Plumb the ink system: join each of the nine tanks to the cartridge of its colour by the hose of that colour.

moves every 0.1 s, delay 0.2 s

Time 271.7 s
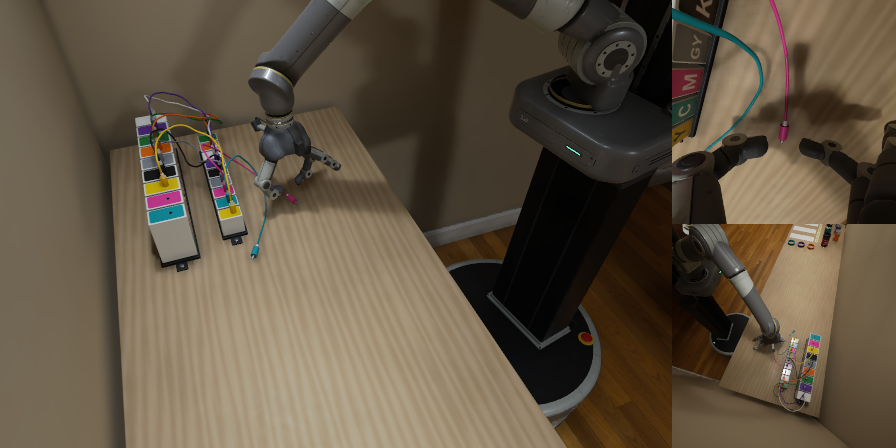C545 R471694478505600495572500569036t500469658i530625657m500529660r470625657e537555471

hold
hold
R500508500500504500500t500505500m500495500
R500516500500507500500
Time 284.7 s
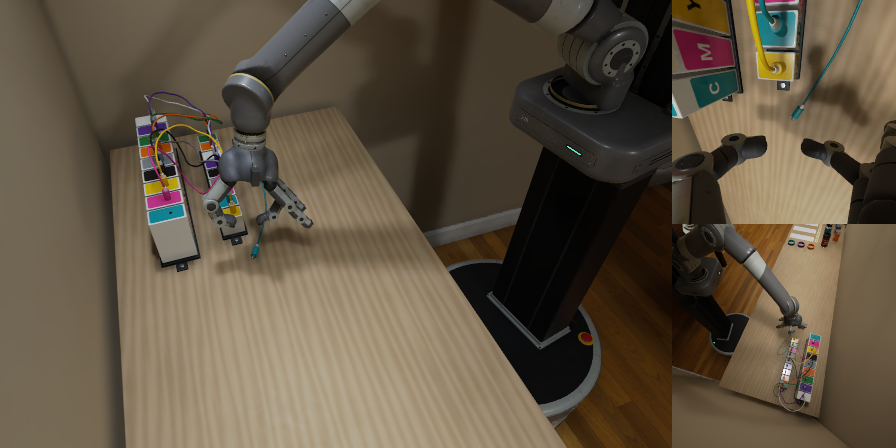C545 R453680433489597480594517530040t500468657i530625657m500531660r470622659e540553458

R503522502507508493500
R504524504504504496500
R504521503502502498500
R503515502e496507503
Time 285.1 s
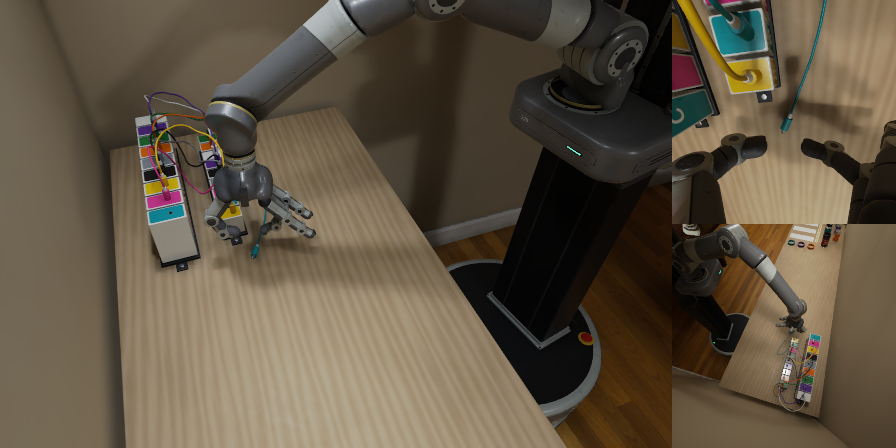C545 R454690434500600492598501518040t500468657i530625657m500531660r470622659e536565448

R502507501e498502504
hold
R500500500
hold
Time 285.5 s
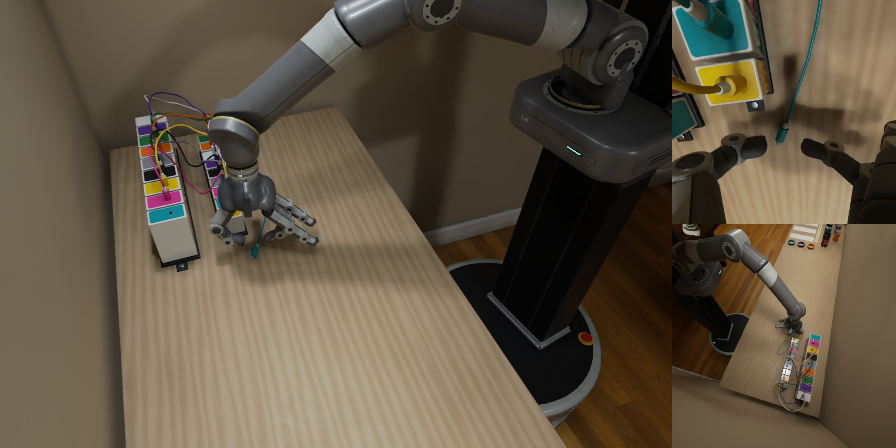C545 R455695435501600494599500517040t500468657i530625657m500531660r470622659e535569448

R500501500500499500500t500504500m500496500r500502498
R500508501500498500500t500505500m500495500
R500516502500497500500
R500518502500497500500t500503500m500495500r500503497
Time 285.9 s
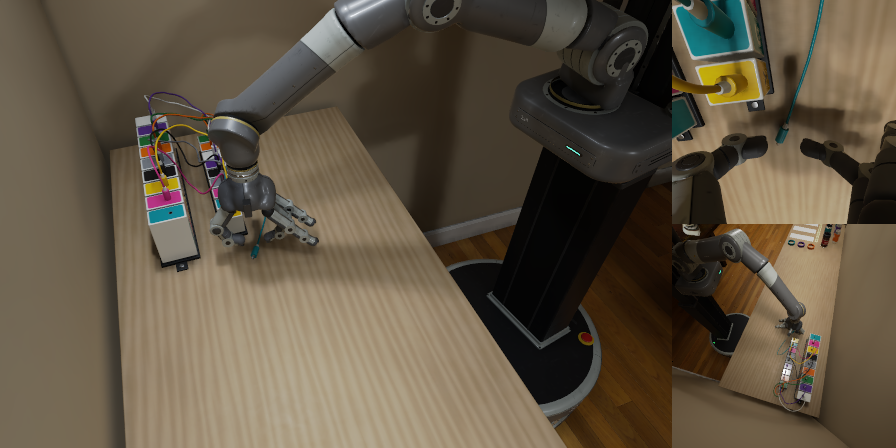C545 R455696435501600494598500518036t500469657i530625657m500529660r470622660e535569448

R499514501500498500500t500502500m500496500
R500509501t500503500m500496500
R500506501t500503500m500496500
R500503500t500504500m500496500
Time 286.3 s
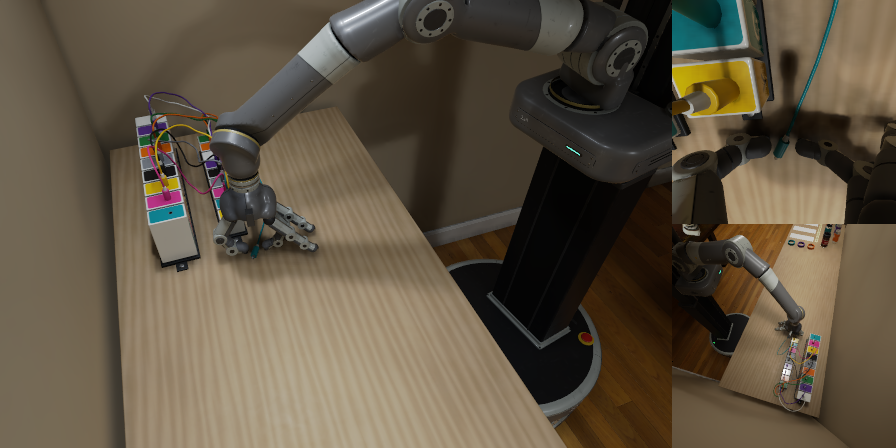C545 R455702436502600494598500521028t500473658i530625657m500524660r470621660e533574448

Rm500496500
Rt500503501m500496501
Rt500503501m500496501
R501503501t500504501m500496501
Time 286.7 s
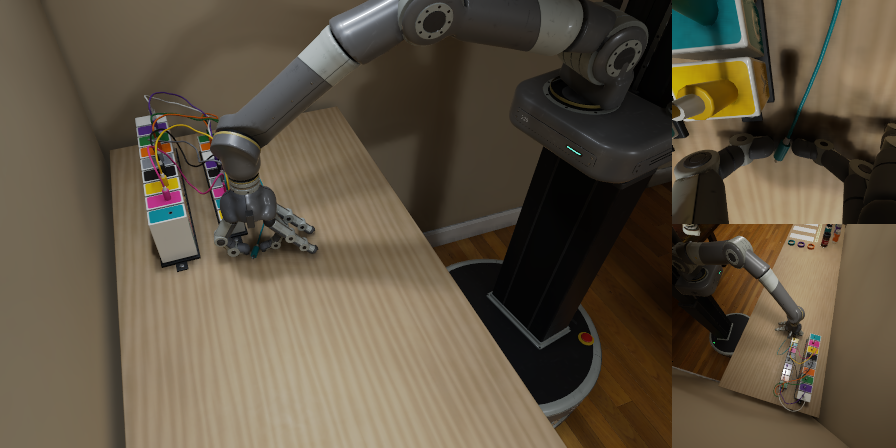C545 R455703436501600494598500521019t500476657i530625657m500519659r470621660e532575448

Rt500504500m500495500
Rt500504500m500495500
R502504500t500502498i500499501m500494497r500503497
Rt500510494i500496503m500482489r500500499
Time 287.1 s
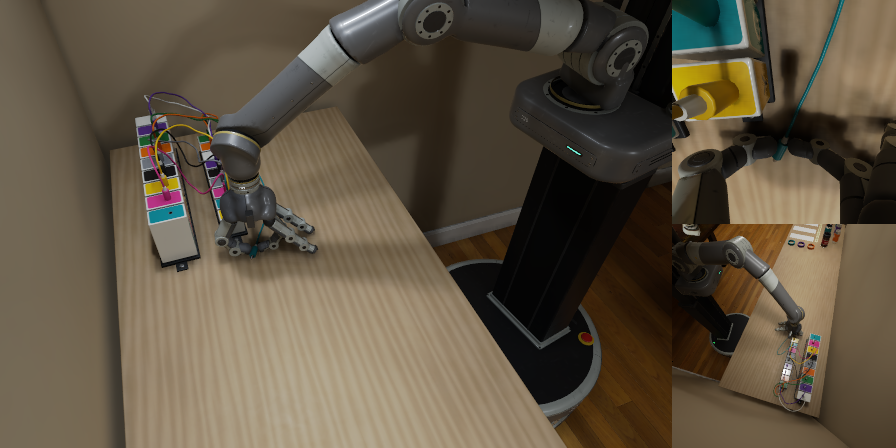C545 R455703436501600494598500521011t500480658i530625657m500515660r470621660e532575448

R501503500t500518488i500493506m500472479r500497503
R501497500t500520488i500493506m500470478r500494505
R500490500t500521488i500492506m500470478r500492506
R500479500i500492506m500470479r500492506
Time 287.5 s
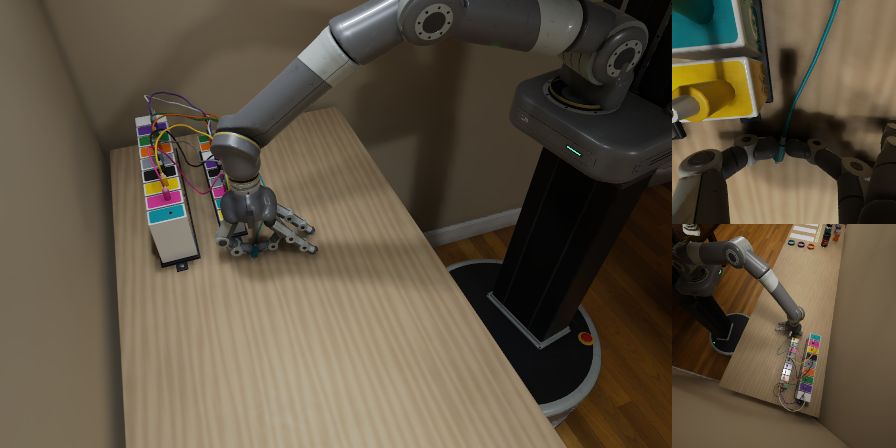C545 R455703436502600494598500521006t500481656i530623658m500511658r470619662e532575448

R500471500i500492506m500469478r500494504
R500480500i500492505r500495503
R500494500i500492505
Ri500492505m500469477r500495503
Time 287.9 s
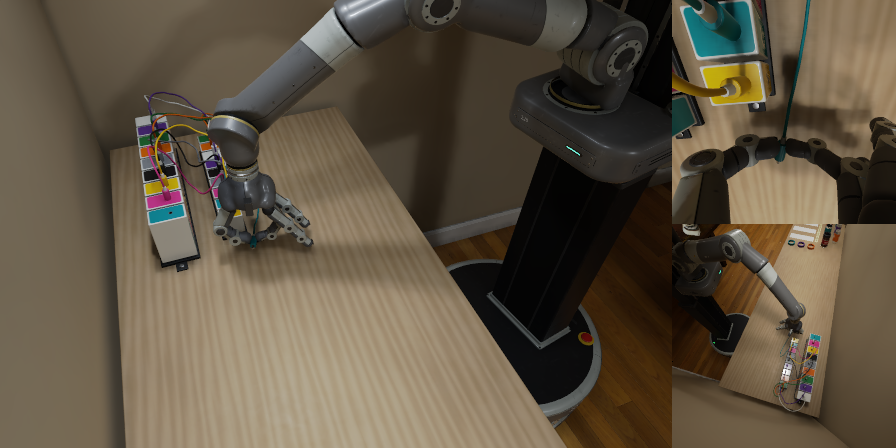C545 R455694436501600494598500521005t500483656i530612667m500511659r470609669e535569448

Ri500492505r500494503
Ri500492505
Ri500494503r500496502
R500494500499498502500r500495502
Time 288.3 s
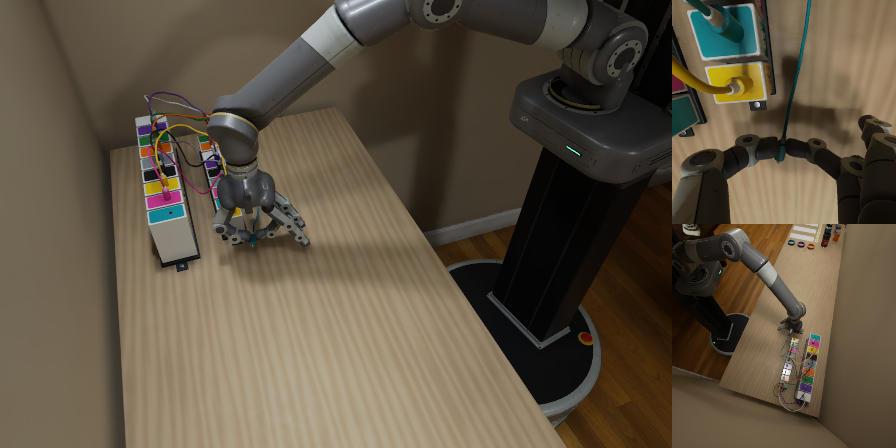C545 R455694436501600494598500521005t500483657i530602673m500511659r470603673e535568448

R501481500498495505500
R501472501497492509500i500498501r500496502
R501473501496490512500i500498501r500497501
R501478501496490513500
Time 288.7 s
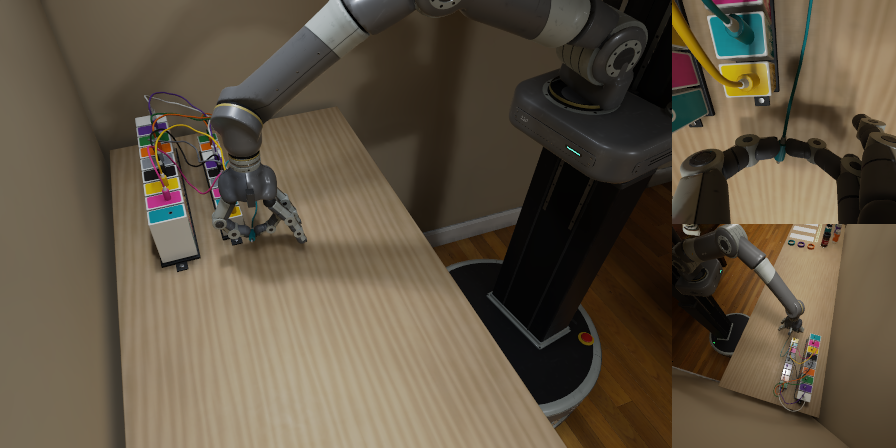C545 R455690436498600492597504525005t500483657i530597675m500511659r470598675e537564449

R501480501496490513500
R500481501496490513500
R499482501497491514500
R498484501497491515500
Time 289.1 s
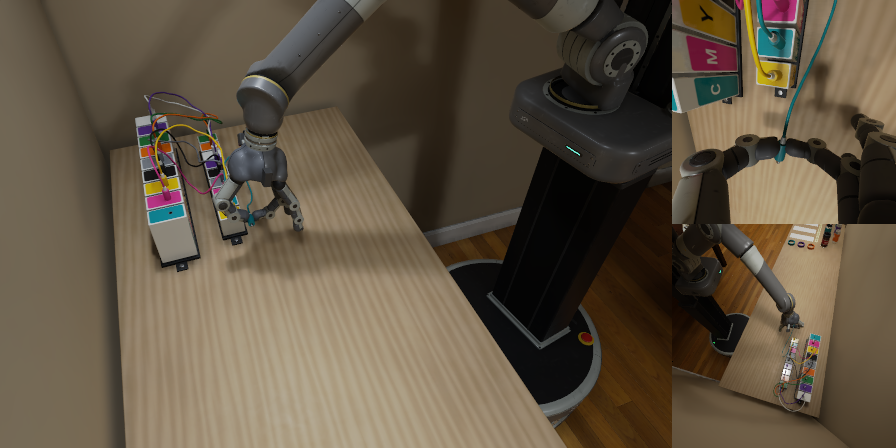C545 R455678436478596483588527540005t500483657i530596676m500511659r470595676e543549456

R498484501498491515500
R497484502499492516500
R496485501500493516500
R494485501502494516500
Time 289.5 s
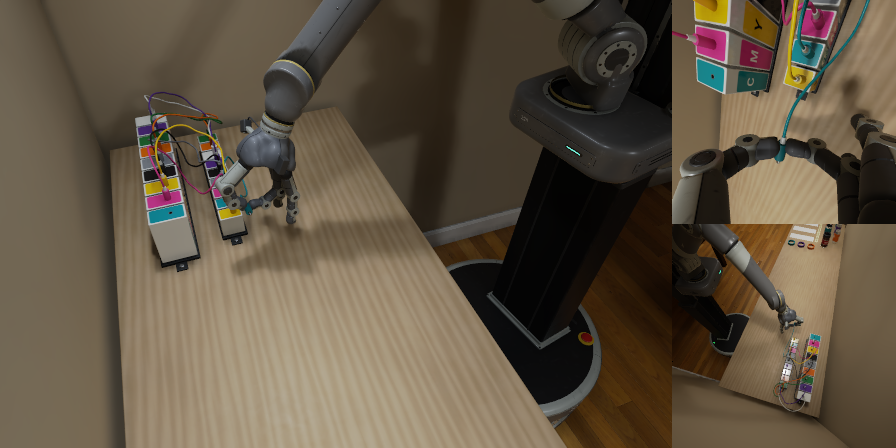C545 R453671436460588476573547550005t500483657i530596676m500511659r470595676e548540468

R493485501503495516500
R492486501504495516500
R491486501506496516500e502499509
R490488501507498516500e501498497
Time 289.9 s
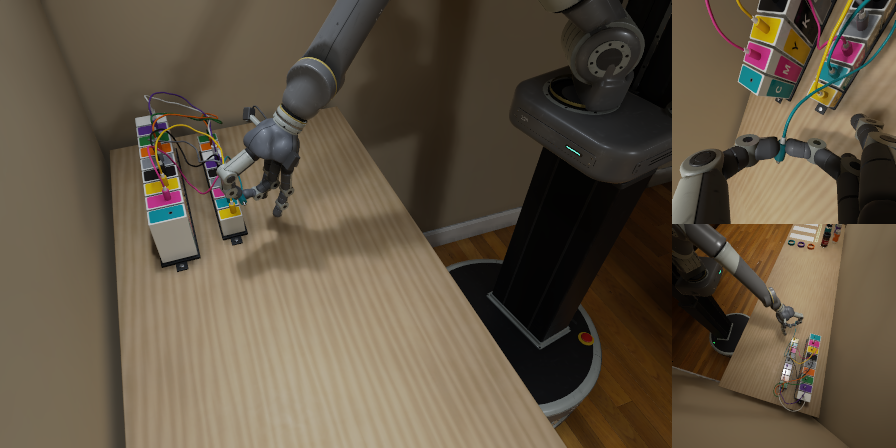C545 R451665437444579474557559557005t500483657i530596676m500511659r470595676e551537481

R491489499508498515500e500499489
R490490501510498514500e499500484
R490491501511499514500
R489492501512500513500
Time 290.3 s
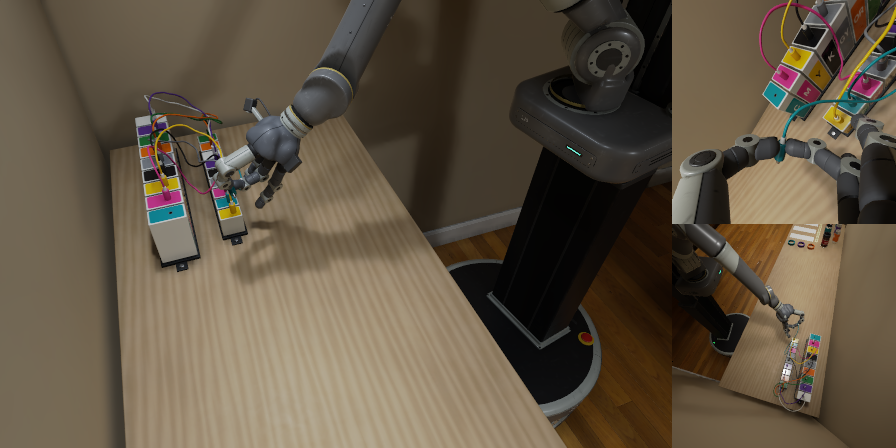C545 R446658437426564480537564568005t500483657i530596676m500511659r470595676e551537481

R489493500513500512500
R489493500514500512500
R489493501514501511500
R489493501514502510500
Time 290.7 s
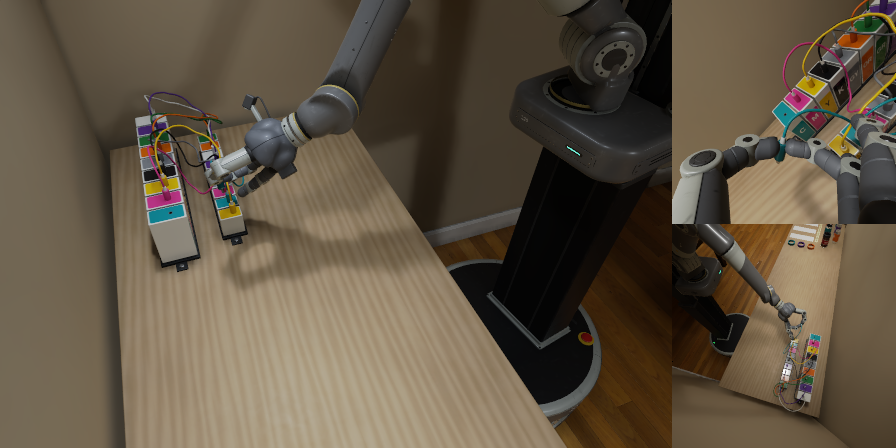C545 R440654438415551489524556579005t500483657i530596676m500511659r470595676e550538472

R488493500515503510500
R487493500515504510500
R487494500515504509500
R487494500515505508500
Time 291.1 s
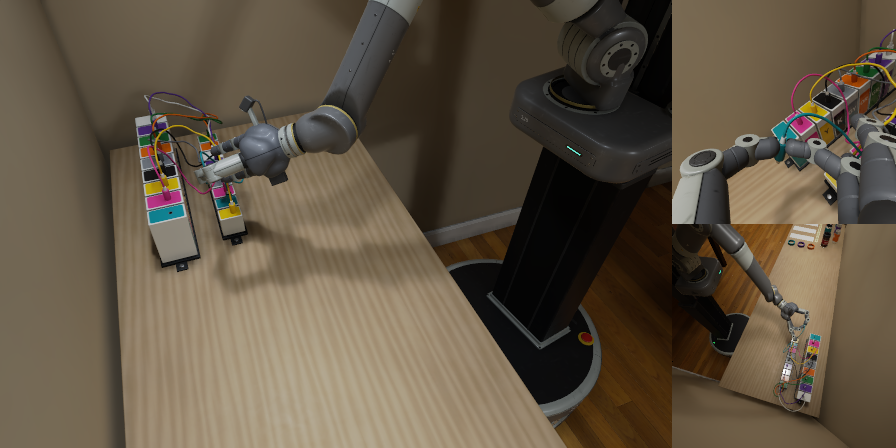C545 R435651438408538501518541590005t500483657i530596676m500511659r470595676e548541461

R485495499516506508500t500521487i500499500m500467476
R484497498516506507500
R483499498516506506500
R482502497515507505500
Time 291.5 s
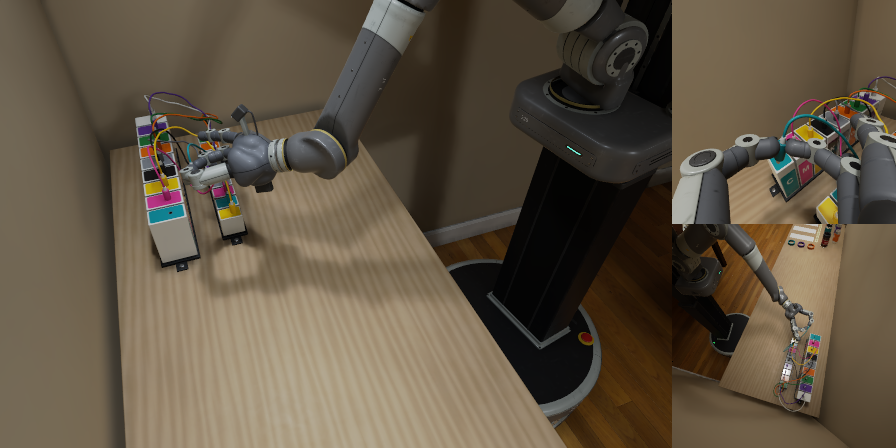C545 R429648438404525516521521596005t500483657i530595676m500511659r470595676e546548450

R482507495515507504500
R482513493516506503500
R482520492516506502500
R485523494512504501500
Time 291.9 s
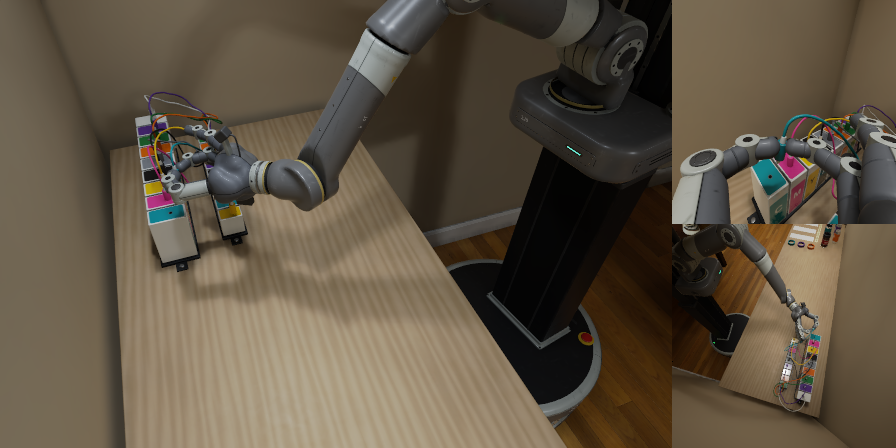C545 R421650437405513529529499596005t500483657i530595676m500511659r470595676e542560440

R490523496507502500500
R495519498503500499500
R498515499
R499510500
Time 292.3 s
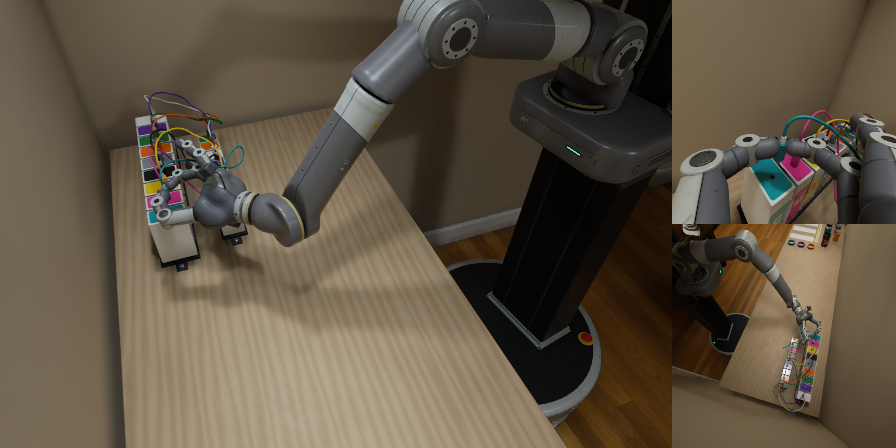C545 R415659435407507536535484593005t500483657i530595676m500511659r470595676e537577434

hold
R500500500
hold
hold
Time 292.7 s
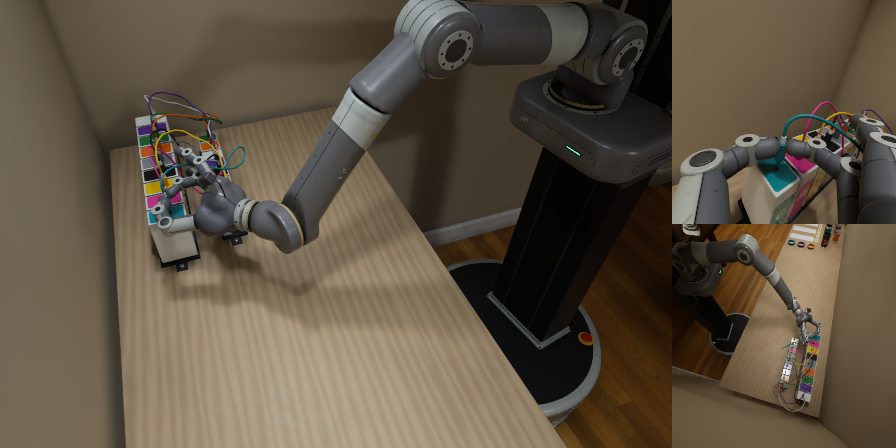C545 R414663435407507535534484593005t500483657i530595676m500511659r470595676e536581433

R500503500500500501500
R500506500500500502500
R500507499
R500505500
R500504500
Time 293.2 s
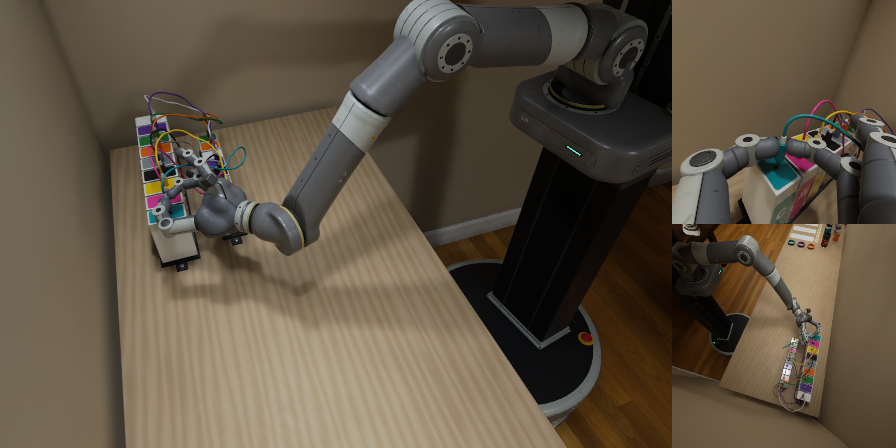C545 R414664435407506535534485593005t500483657i530595676m500511659r470595676e536583433

R500506500
R500507500
R500510500
R500514501
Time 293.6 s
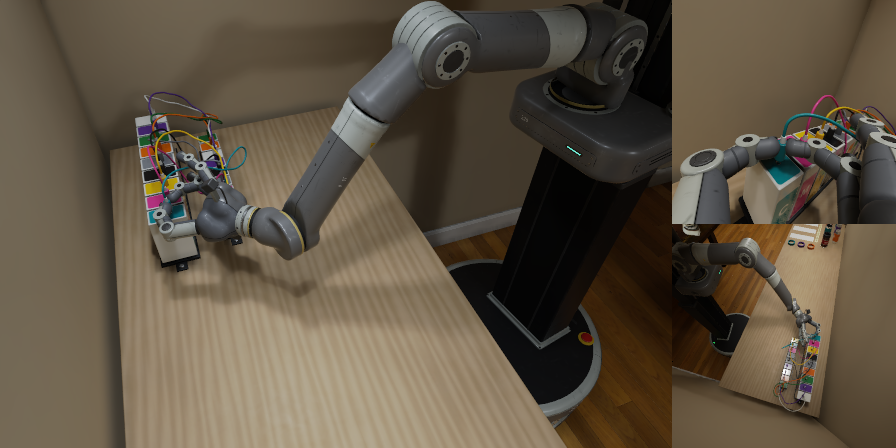C545 R414666434407505535534485593005t500483657i530595676m500511659r470595676e536585433

R500517501
R501521501
R501524501
R500522502500500499500
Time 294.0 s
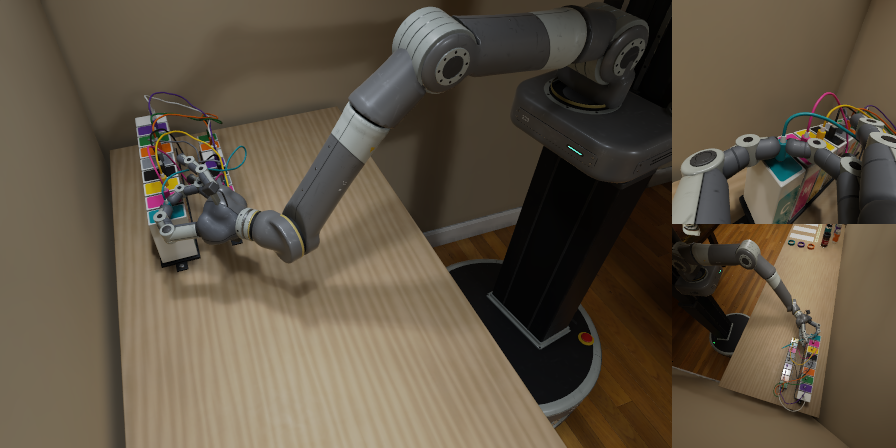C545 R414667434406504535534485593005t500483657i530595676m500511659r470595676e535587432

R500519502
R500512502
R500505502
R500504502
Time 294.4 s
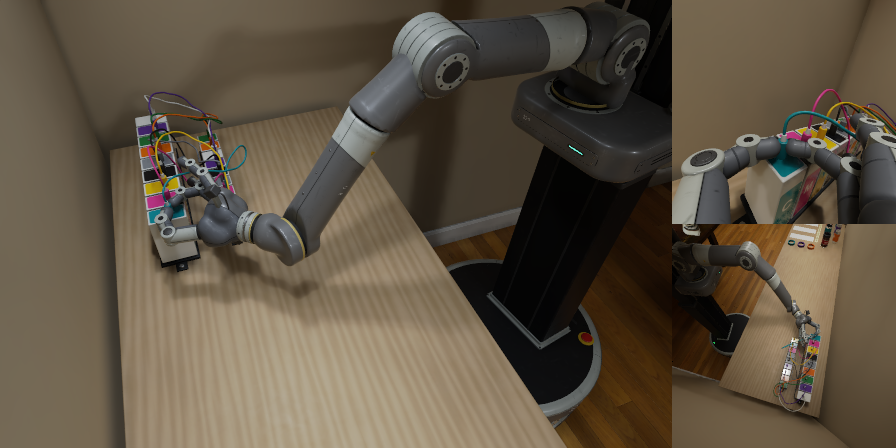C545 R414669434406504535534486593004t500484657i530595676m500512659r470595676e535589432

hold
hold
R500503501t500518489i500503499m500471479r500503499
Rt500503497i500514492m500490492r500513493
Rt500486502i500521488m500515501r500525484
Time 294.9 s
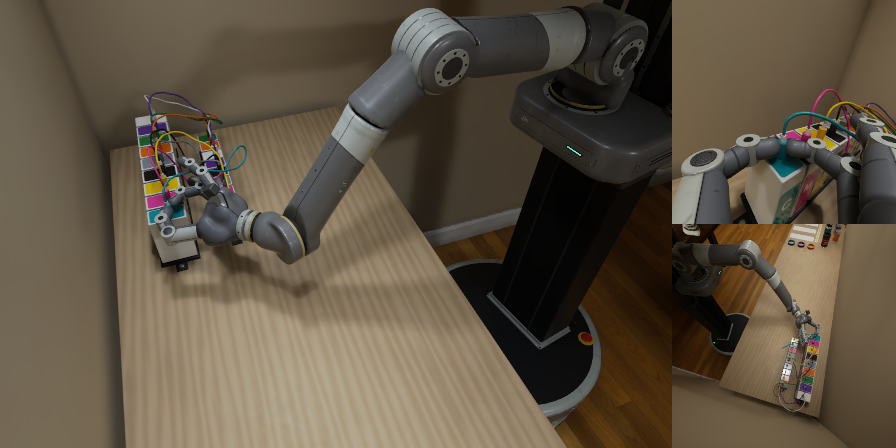C545 R414668434406505535534485593004t500484657i530595676m500511659r470595676e536587432

Rt500479503i500521487m500524502r500521487
R499502501t500478503i500517487m500527503r500514490
Rt500487502m500514502r500508494
R500498501t500494500i500505496m500504501r500505496
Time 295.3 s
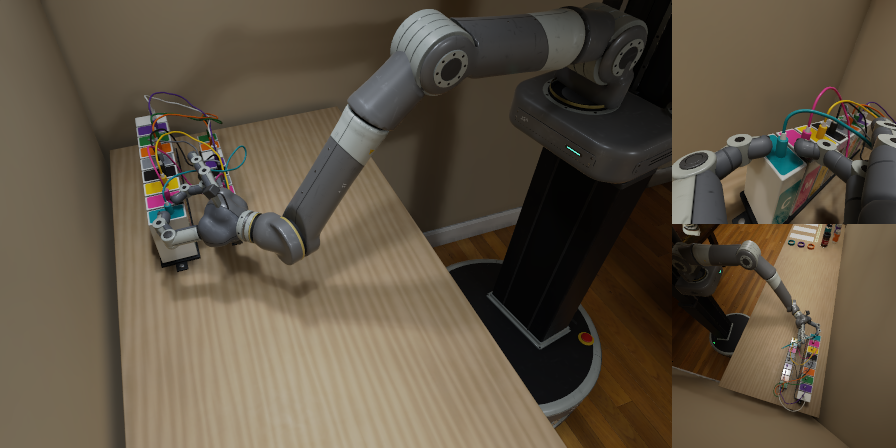C545 R414669434407505535534485593034t500470659i530618663m500527660r470618662e536588432

R501498500t500499500i500503497
R507498495t500501500i500505496m500499500r500501499
R514497488499500499500
R517493480495501497500
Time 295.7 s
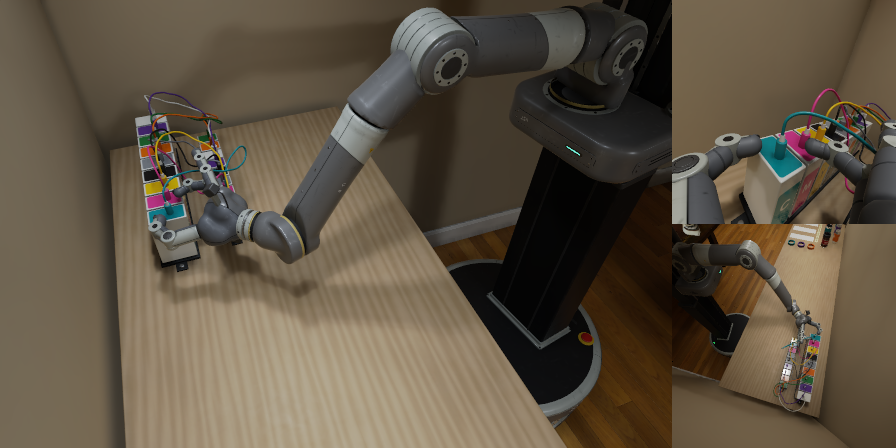C545 R415669434407505535534485593051t500461659i530622659m500536662r470624657e536587432

R516491474492502494500
R515489470489503492500
R514489471488503490500
R513489471487503490500e506474507
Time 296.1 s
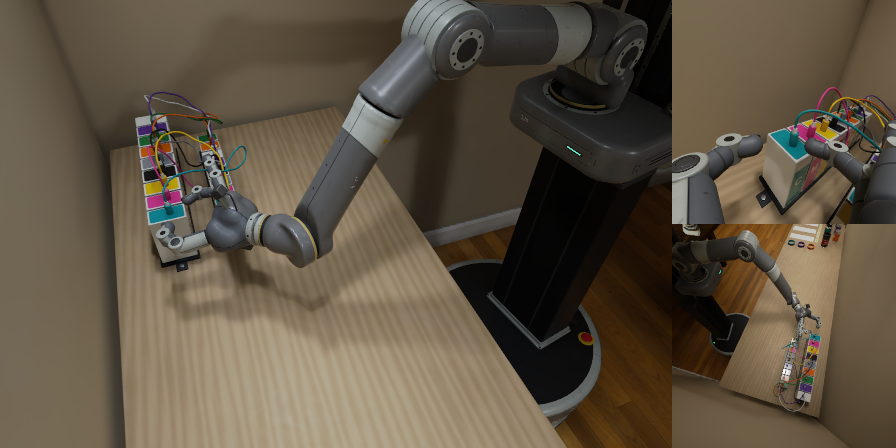C545 R422666425408514536535491593050t500462660i530625657m500536662r470625657e539580430

R513489472487503490500
R516486473487502489500
R523482475488502490500
R532477483491502493500
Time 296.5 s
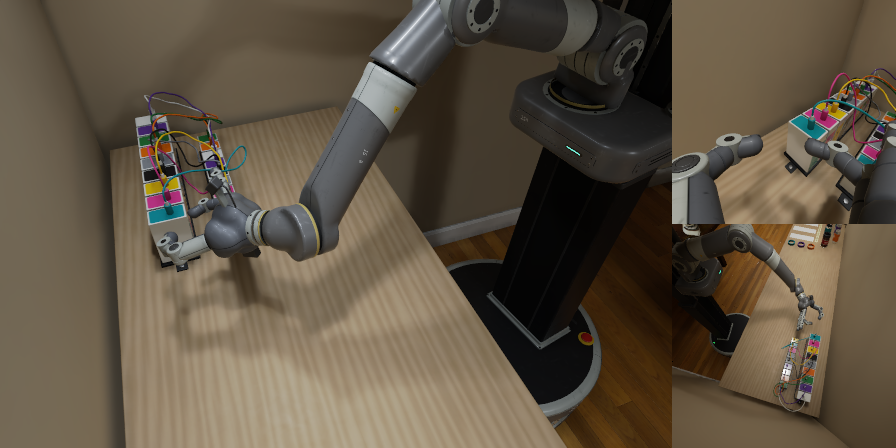C545 R428661412413535535538503592050t500462660i530625657m500536662r470625657e542568431

R537476492495501496500
R538476498
R536477500
R529482501500501499500
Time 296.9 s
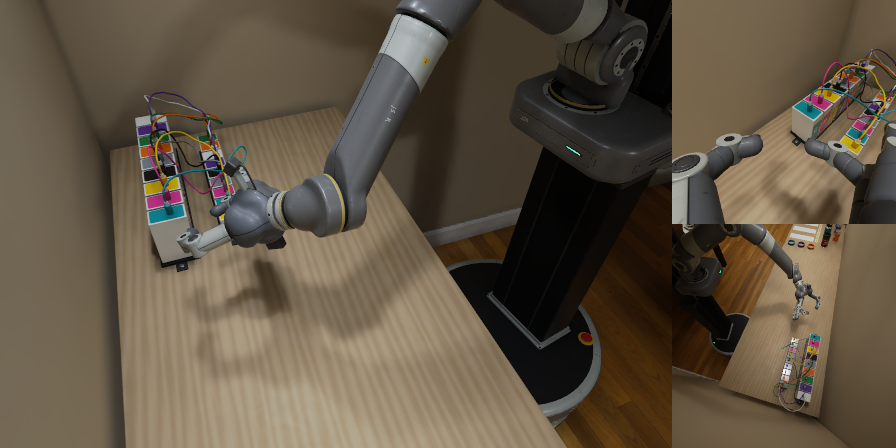C545 R443651406417546532540511591050t500462660i530625657m500536662r470625657e549553434

R520487502
R510493502
hold
hold
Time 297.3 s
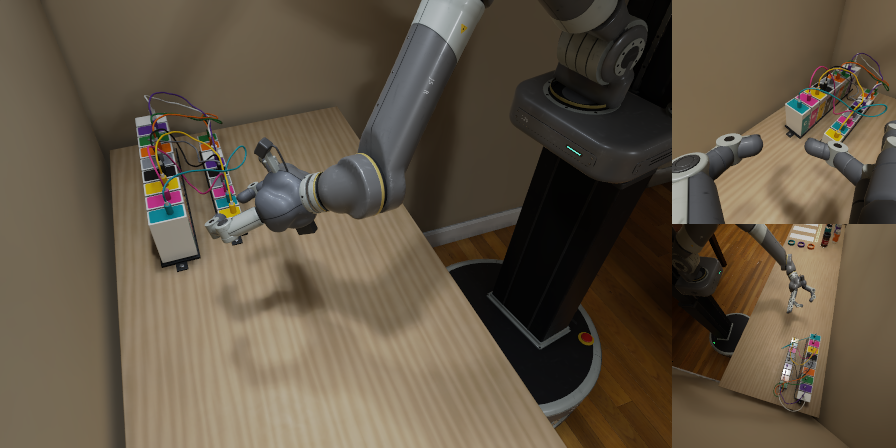C545 R454644406418547532541511591050t500462660i530625657m500536662r470625657e557542436

hold
R500500500
hold
hold
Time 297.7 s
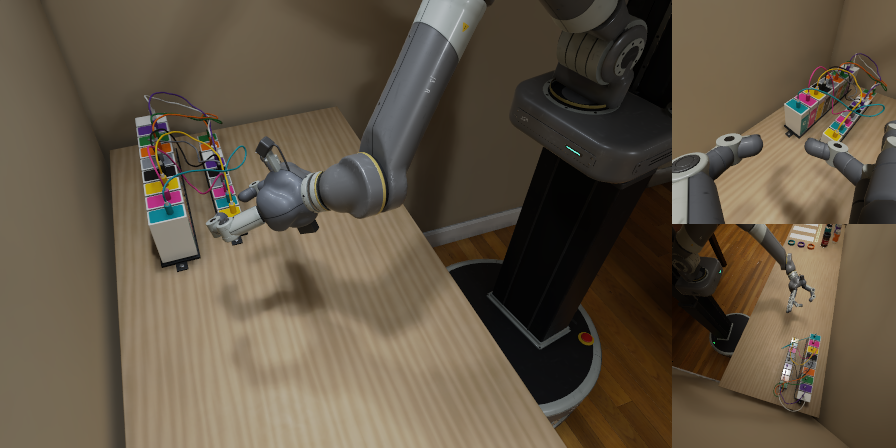C545 R455644406418547532541510591050t500462660i530625657m500536662r470625657e558541436

hold
hold
hold
hold
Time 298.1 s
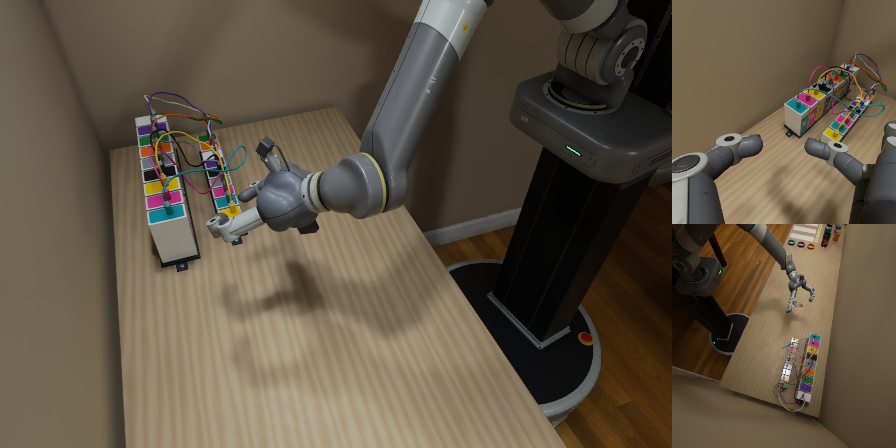C545 R455644406418547532541510591050t500462660i530625657m500536662r470625657e558542436

hold
hold
hold
hold
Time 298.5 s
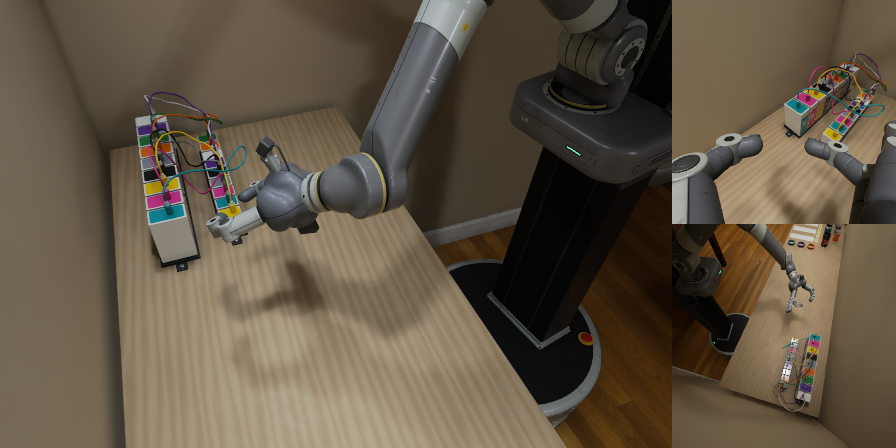C545 R455644406418547532541510591050t500462660i530625657m500536662r470625657e558542436

done
